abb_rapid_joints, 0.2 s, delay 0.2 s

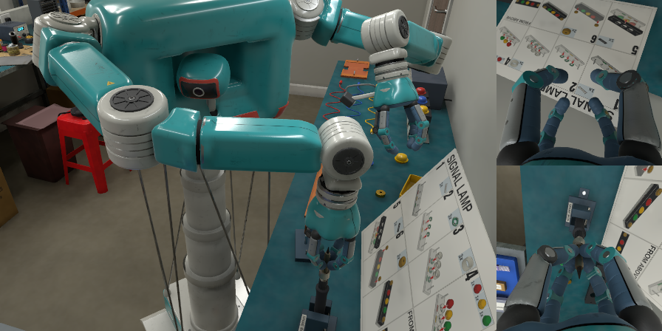R joints 83 13 -71 58 -98 88 -130, 521 -8 995, -1 -1 -100, 99 16 -1, 7, tips 0 -10 123, 9 0 124, 0 10 123, -11 0 124. L joints 52 58 -36 131 -119 99 -102, 437 234 1099, 47 -6 -88, -88 -15 -46, 40, tips 0 27 123, 26 0 123, 0 -26 123, -26 0 123. Torso joints 535. Base. Camera 871 -360 1489, -73 42 -54, 51 86 -1
T_ROB_R: MoveAbsJ [83.0,13.3,-71.0,57.5,-98.0,87.8,-130.2], vmax, fine, tool0;
T_ROB_R: g_MoveTo 6.6;
T_ROB_R: Set_thumb [0.0,-9.6,123.3];
T_ROB_R: Set_index [9.2,0.0,124.0];
T_ROB_R: Set_middle [0.0,10.4,123.4];
T_ROB_R: Set_ring [-10.5,0.0,123.5];
T_ROB_L: MoveAbsJ [51.8,57.9,-36.1,131.2,-118.9,99.0,-102.4], vmax, fine, tool0;
T_ROB_L: g_MoveTo 39.7;
T_ROB_L: Set_thumb [0.0,26.8,123.4];
T_ROB_L: Set_index [26.4,0.0,122.9];
T_ROB_L: Set_middle [0.0,-26.4,122.8];
T_ROB_L: Set_ring [-26.4,0.0,122.8];
Set_torso [535.3];
Set_base [0.0,0.0,0.0];

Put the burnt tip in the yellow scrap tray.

T_ROB_R: MoveAbsJ [84.2,13.9,-71.0,58.1,-96.9,88.6,-141.4], vmax, fine, tool0;
T_ROB_R: g_MoveTo 0.0;
T_ROB_R: Set_thumb [0.0,-5.0,120.6];
T_ROB_R: Set_index [-0.7,0.0,119.2];
T_ROB_R: Set_middle [0.0,3.4,119.7];
T_ROB_R: Set_ring [-1.1,0.0,119.3];
T_ROB_L: MoveAbsJ [51.8,57.9,-36.1,131.3,-119.0,99.0,-102.4], vmax, fine, tool0;
T_ROB_L: g_MoveTo 40.0;
T_ROB_L: Set_thumb [0.0,27.1,123.4];
T_ROB_L: Set_index [26.7,0.0,123.0];
T_ROB_L: Set_middle [0.0,-26.7,123.0];
T_ROB_L: Set_ring [-26.7,0.0,123.0];
Set_base [-0.1,0.0,0.0];
